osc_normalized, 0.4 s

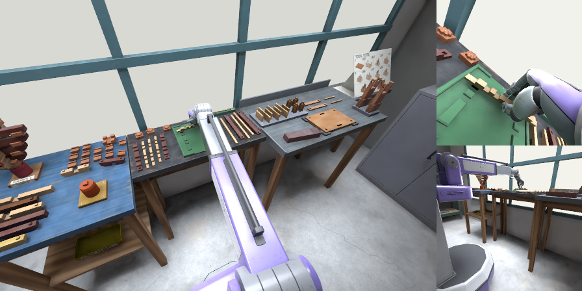R 855 -75 871, 22 -3 -98, 98 1 22, 7, tips 15 36 122, 23 58 122, 6 59 122, -8 28 66, -17 31 57. Base. Camera 32 137 1487, 67 -30 -68, -41 -91 0

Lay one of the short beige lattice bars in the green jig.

[0.000, 0.006, -0.003, -0.002, 0.001, 0.015, 1.00, 0.000, 0.000, 0.000, 0.000, 0.000, 0.000, 0.000, 0.000, 0.000, 0.000, 0.000, 0.000, 0.000, 0.000, 0.000, 0.000, 0.000, 0.000]
